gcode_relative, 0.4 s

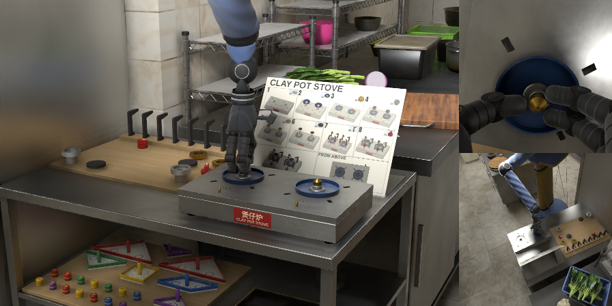R 410 -873 872, -1 0 -100, -97 25 1, 20, tips 0 -22 158, 15 21 160, -15 20 160. Base. Camera -1323 -909 1450, 96 4 -29, 4 -100 -2

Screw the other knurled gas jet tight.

G91 G1 X0.5 Y1.4 Z-0.2 A0.0 B-0.4 C41.7 S13.8
M100 (thumb) 0.0 3.9 0.0
M100 (index) 0.0 -4.1 0.1
M100 (middle) 0.0 -4.9 0.8
